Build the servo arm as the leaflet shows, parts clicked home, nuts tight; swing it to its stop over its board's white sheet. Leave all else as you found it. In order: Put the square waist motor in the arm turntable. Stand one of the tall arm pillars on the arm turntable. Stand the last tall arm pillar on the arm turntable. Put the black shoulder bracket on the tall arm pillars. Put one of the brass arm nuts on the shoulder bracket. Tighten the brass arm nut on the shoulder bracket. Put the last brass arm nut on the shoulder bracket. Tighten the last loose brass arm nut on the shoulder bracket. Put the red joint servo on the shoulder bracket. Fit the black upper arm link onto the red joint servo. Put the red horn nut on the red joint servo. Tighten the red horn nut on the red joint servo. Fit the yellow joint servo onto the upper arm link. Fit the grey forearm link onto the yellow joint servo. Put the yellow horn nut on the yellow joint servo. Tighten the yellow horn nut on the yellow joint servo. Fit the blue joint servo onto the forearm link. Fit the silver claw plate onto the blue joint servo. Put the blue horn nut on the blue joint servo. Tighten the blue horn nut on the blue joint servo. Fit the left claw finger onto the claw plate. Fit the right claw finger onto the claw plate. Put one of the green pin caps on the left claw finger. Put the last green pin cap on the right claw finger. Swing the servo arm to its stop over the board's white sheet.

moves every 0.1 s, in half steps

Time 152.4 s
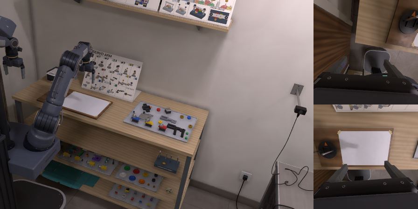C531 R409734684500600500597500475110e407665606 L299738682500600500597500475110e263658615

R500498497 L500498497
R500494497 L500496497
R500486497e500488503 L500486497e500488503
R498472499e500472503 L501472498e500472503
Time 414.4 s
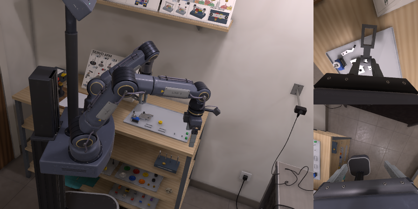C531 R561696510500600500500500400110e485626492 L506760681500600500573500568032e507646626

L400478532500522500500e456468547
L398478531500524500500e455474546
L400480532500522500500
L400480532502522501500
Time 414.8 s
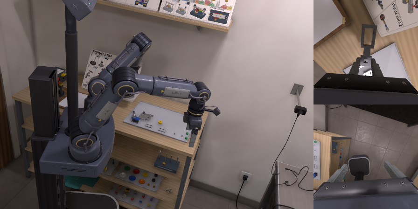C531 R561696510500600500500500400110e485626492 L487757688501600500583500557032e496639637

L397478532502524501500
L398478531499524502500
L400480532499522502500
L400480532500522500500
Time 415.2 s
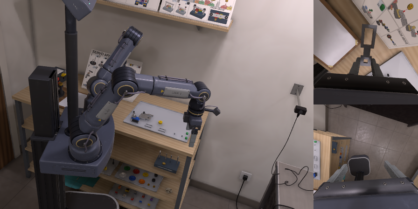C531 R561696510500600500500500400110e485626492 L462752696500600500592500539032e483635646

L398478531500522500500
L400478532502522501500e457500533
L398478531502524501500e460506535
L401480530500524500500
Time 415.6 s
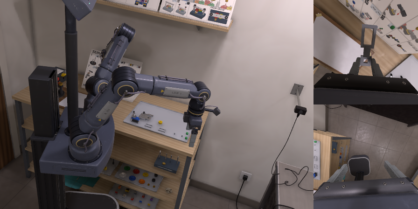C531 R561696510500600500500500400110e485626492 L441747703500600500598500522032e472635654

L398480531500522500500
L400480532502522501500
L397478532502522501500
L400478532500522500500
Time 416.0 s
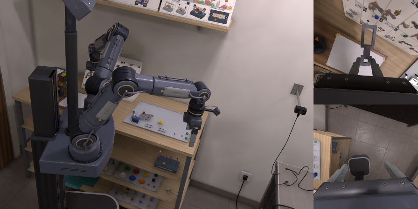C531 R561696510500600500500500400110e485626492 L422744710500600500600500507032e463638663

L401480530500522500500
L398480531502522501500
L398478531502524501500e453538542
L398478531500524500500
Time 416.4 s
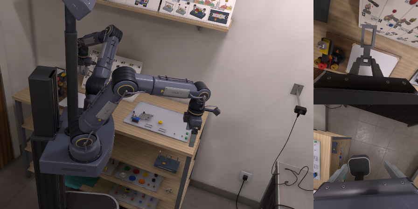C531 R561696510500600500500500400110e485626493 L398739718500600500599500488032e453645672

L397478532500522500500
L398480531503522500500
L401480530503522500500
L405482528502522501500
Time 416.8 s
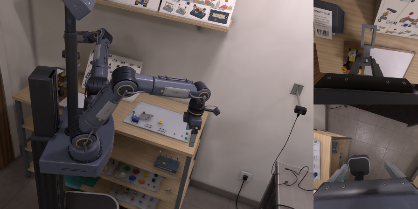C531 R561696510500600500500500400110e485626493 L378735724500600500596500473032e438655679

L423498522502518501500
L446514514502512501500
L471516508
L492512501
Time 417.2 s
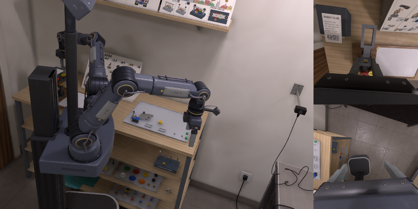C531 R561695510500600500500500400110e485626492 L366737728499600500593501464032e427662682

hold
hold
hold
L498500499
L498500499500500497500
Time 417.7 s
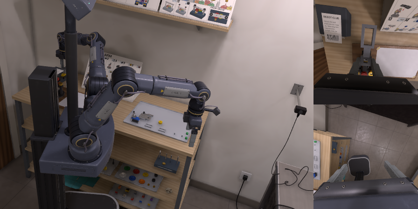C531 R561696510500600500500500400110e485626492 L366738728499600500593501464032e427663682

L500502497500502497500
L500506497500502500500
L501508498
L500508497
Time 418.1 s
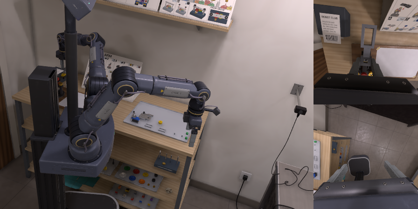C531 R561696510500600500500500400110e485626492 L366739728500600500593500463032e427663682

L500510497
L500510497
L500510497
L498508499
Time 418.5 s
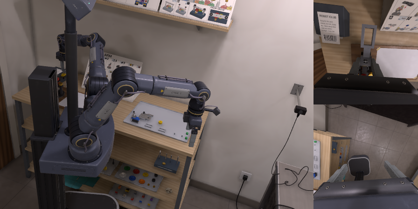C531 R561696510500600500500500400110e485626492 L366741728500600500593500463032e427664682

L498508499
L498508499
L500508497
L498506499
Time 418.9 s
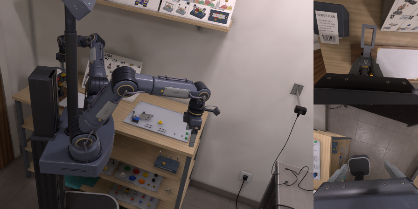C531 R561696510500600500500500400110e485626493 L366743728500600500593500463032e427665683

L498506499
L498508499
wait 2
L500502500
L500498500500500500514
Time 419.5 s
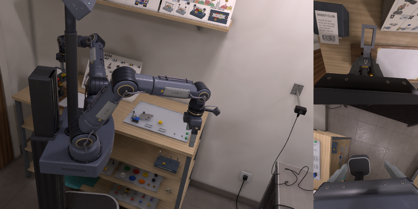C531 R561696510500600500500500400110e485626493 L366744728500600500593500463032e427665683

L498498499500500500508
hold
hold
hold
hold
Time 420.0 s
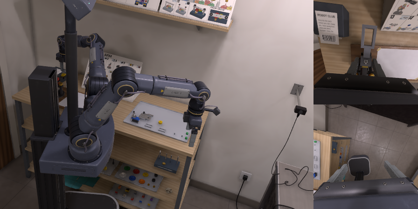C531 R561696510500600500500500400110e485626493 L366744728500600500593500463040e427665683

L500496497
L500486497e504500501
L502474497
L514460495
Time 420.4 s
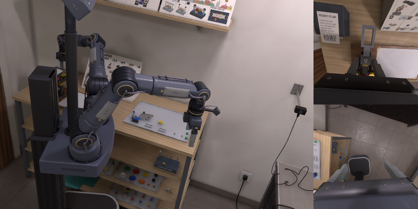C531 R561696510500600500500500400110e485626493 L366742728500600499593500463040e427664682

L527454491500496500503
L556470483501490498500
L584494476500486500500
L599510473500484500500
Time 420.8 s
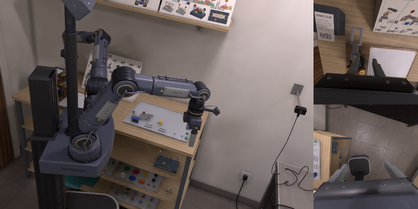C531 R561695510500600500500500400110e485626492 L376735726500600500595500468040e438655679

L599516470500484500500e575458474
L597518469500484500500
L600520468498484499500
L597518466498484499500
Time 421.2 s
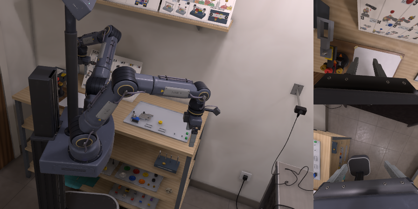C531 R561696510500600500500500400110e485626493 L401739719500600500598500481043e453645672

L594518466500484500500
L598518464500484500500
L595518465498484499500e545476461
L598518464498482499500e544480463
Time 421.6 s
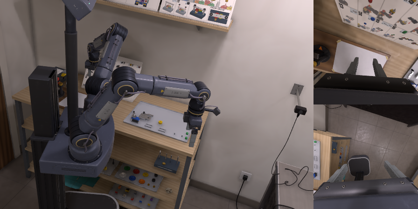C531 R561696510500600500500500400110e485626493 L420743712500600500600500492043e463638663

L595518465500484500500e538480464
L595518462500484500500e536482462
L596520460500484500500e536486462
L597520459498484499500e538490464
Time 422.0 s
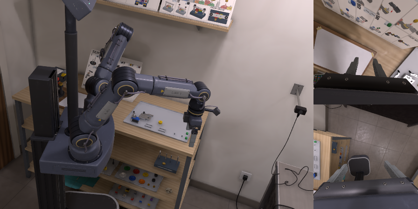C531 R561696510500600500500500400110e485626493 L444748703499600500600501506043e471634655

L594518459500484497500e541494466
L593518458501484498500e542496464
L594518456500484500500
L591518456500484500500
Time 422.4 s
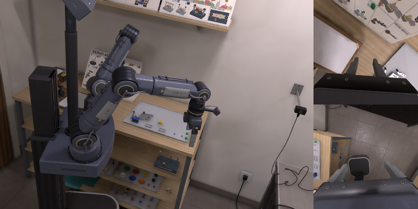C531 R561696510500600500500500400110e485626493 L462752695500600500599500517043e480634647

L594520456500484500500
L594520453498482499500
L592518455500484497500
L591518454501484498500
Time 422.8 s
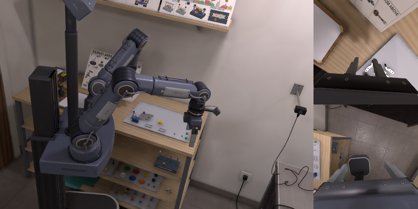C531 R561696510500600500500500400110e485626492 L485757684500600500595500531043e491636638

L591518454500484500500
L589518452500484500500e554526446
L590518451500484497500e552528442
L592518449500484497500e548530441
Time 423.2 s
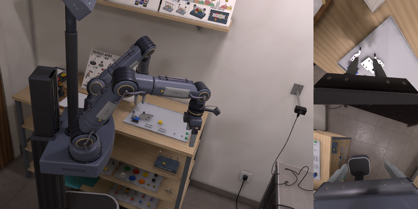C531 R561696510500600500500500400110e485626492 L503761675499600500591501541043e503641625

L590520448500484500500
L591520446500484500500
L589518447498484499500
L589518447500484497500
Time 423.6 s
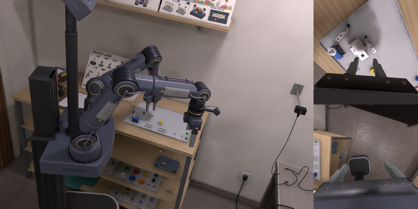C531 R561696510500600500500500400110e485626492 L523765664499600500586501552043e511649613

L584520449501484498500
L567524458500486500500
L546526470500492500500
L524524485500496497500
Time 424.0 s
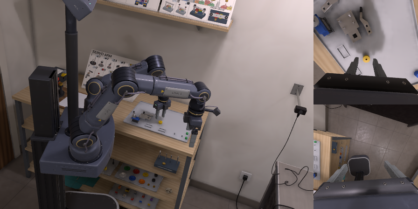C531 R561696510500600500500500400110e485626492 L540771653499600500579501561043e517657604

L506516495
hold
L497500500500500500500
hold
hold
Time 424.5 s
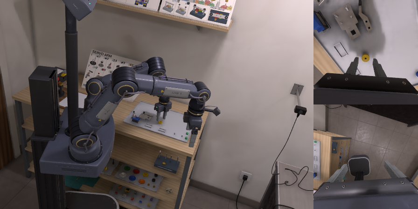C531 R561696510500600500500500400110e485626492 L542774653500600500579500562043e518658604

L498514499
L498526499
L498524499
L498514499e508516496
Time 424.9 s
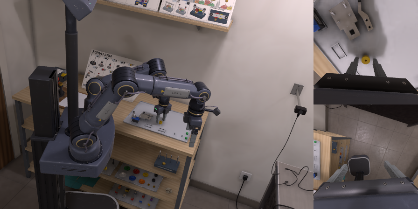C531 R561696510500600500500500400110e485626492 L542778653500600500579500562043e519661605

hold
hold
hold
L497498500500500500471
hold
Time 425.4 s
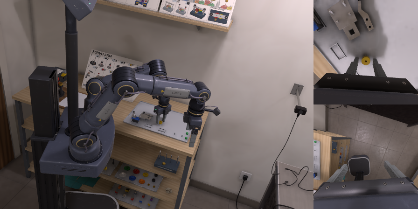C531 R561696510500600500500500400110e485626492 L541779652500600500579500562043e520662604

hold
hold
hold
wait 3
L500496500
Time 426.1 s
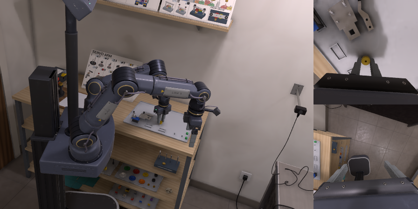C531 R561696510500600500500500400110e485626492 L541779652500600500579500562025e520662605

L497488500
L489470504500496500500
L477456513500492500500
L455460526500482500500
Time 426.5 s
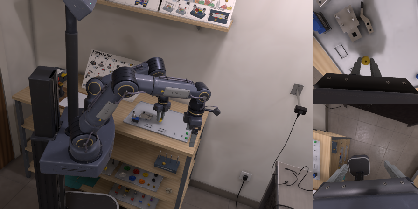C531 R561696510500600500500500400110e485626492 L539773654500600500577500564025e517657604

L432472539500472500500
L418478548500466500500
L414478550500464500500
L412478549500462500500e485482536
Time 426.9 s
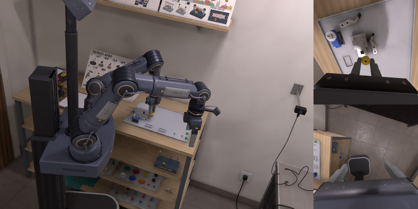C531 R561696510500600500500500400110e485626492 L523768664500600500559500580025e513651612

L411478548500462500500e485486536
L411478548500464500500
L411476548500464503500
L410476545500464503500
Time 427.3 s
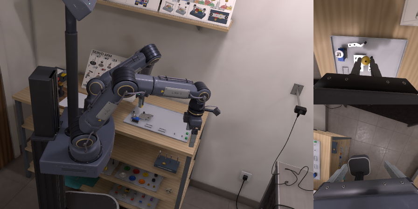C531 R561696510500600500500500400110e485626492 L504763674500600500535500594025e509647621

L409478544500464500500
L410478545500464500500
L408478545500464500500e484500548
L411478540500464500500
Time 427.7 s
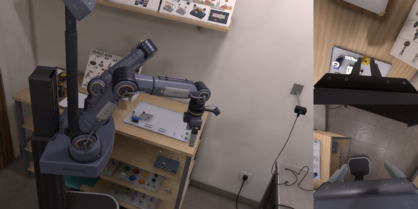C531 R561696510500600500500500400110e485626492 L485758684500600500508500600025e504645632

L408478541502464501500
L410478542502464501500
L408476541500464500500
L408476538500464500500
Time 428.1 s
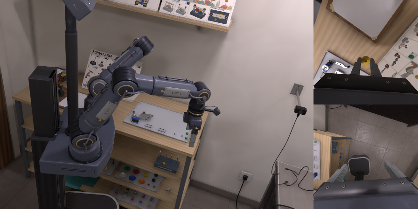C531 R561696510500600500500500400110e485626492 L468754693500600500483500599025e498645643

L406478537500464500500
L408478538500464500500e473520555
L406476537500462500500
L409478534502464501500
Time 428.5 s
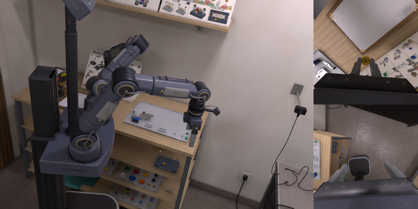C531 R561696510500600500500500400110e485626492 L447749701500600500457501590025e491649655

L406478534502464501500
L403478534500464500500
L404478533500464500500e453528555
L406476531502464501500e453530552
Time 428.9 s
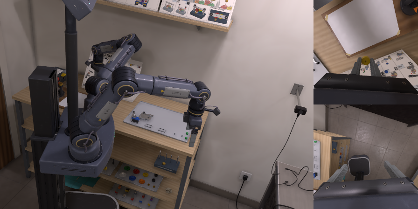C531 R561696510500600500500500400110e485626492 L425744710500600499431500572025e481654668

L406476531502464501500e447530550
L404478530500464500500e438530548
L403478529500462500500e432530543
L404478527503464500500e430532539
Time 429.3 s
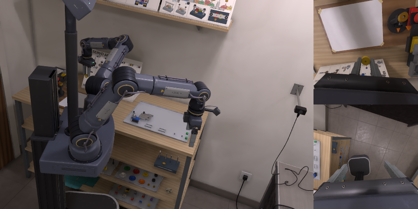C531 R561696510500600500500500400110e485626492 L404739717500600499414500550025e468660678

L404476527503464500500
L404476527502464501500
L402478526500464500500
L405478525501464498500
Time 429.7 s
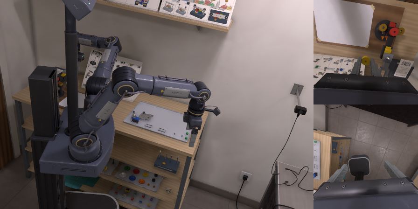C531 R561696510500600500500500400110e485626492 L383735724500600499403500525025e450667685

L407480522502466501500
L425494516502474501500
L449510511502482501500
L474516505502490501500e475526506
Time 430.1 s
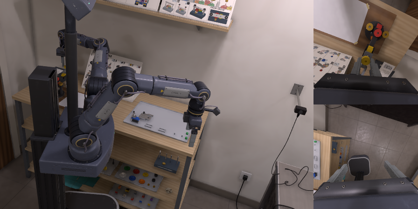C531 R561696510500600500500500400110e485626492 L367734728500600499400500504025e433673687

L492512501
L498506499
hold
hold
hold
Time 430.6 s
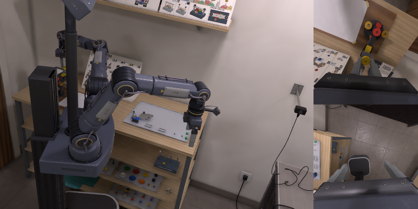C531 R561696510500600500500500400110e485626492 L366735728500600500400500503025e433675687

hold
L500498497
L501500496
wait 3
L498500499
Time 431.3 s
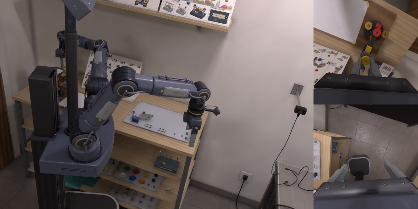C531 R561696510500600500500500400110e485626493 L366736728499600500400499503025e433675687

L498504499
L498506499
L500506497
L500506497
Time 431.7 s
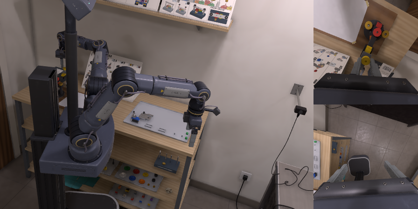C531 R561696510500600500500500400110e485626493 L366737728499600500400499503025e433676688

L500506497
L498506499
L498504499
L500504497
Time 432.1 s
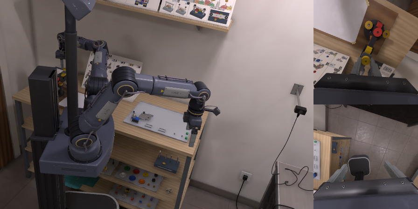C531 R561696510500600500500500400110e485626492 L366738728500600500400500503025e433676688

L500504497
L498504499
hold
hold
L500502497498544499500
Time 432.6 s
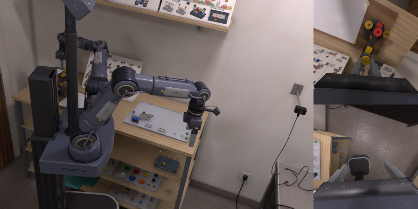C531 R561696510500600500500500400110e485626493 L366739728499600500400499503025e433677688

L500500497498590499500
L500500497501610498500e497492498
L498500496501610498500
L500500497500614500500
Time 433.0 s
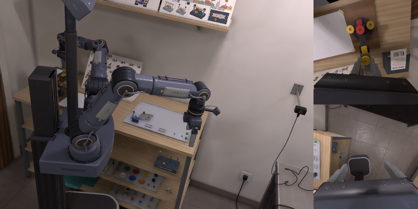C531 R561696510500600500500500400110e485626493 L366739728500600500421500561025e433675687

L497500498500612500500
L497500498500610500500e494494498
L498500499500610500500
L500500497500610500500
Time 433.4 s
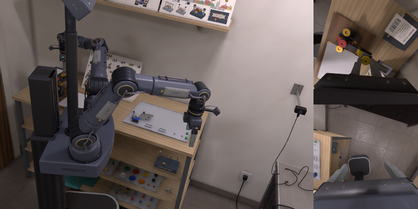C531 R561696510500600500500500400110e485626493 L366739728500600500493500600025e432672686

L498500499500610500500
L498500499500610500500e497492498
L498500499500610500500
L498500499500612500500
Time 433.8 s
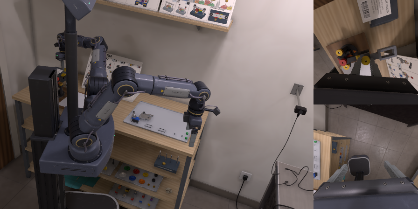C531 R561695510500600500500500400110e485626493 L366739728500600500576500565025e431669685

L498500499500610500500
L498500499500612500500e496492495
L498500499500608500500
L498500499500608500500
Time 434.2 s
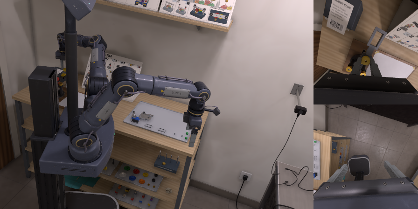C531 R561696510500600500500500400110e485626493 L366739728500600500600500498025e429667684

L498500499500612500500
L498500499502612501500e496490495
L498500499503610500500
L498500499500610500500
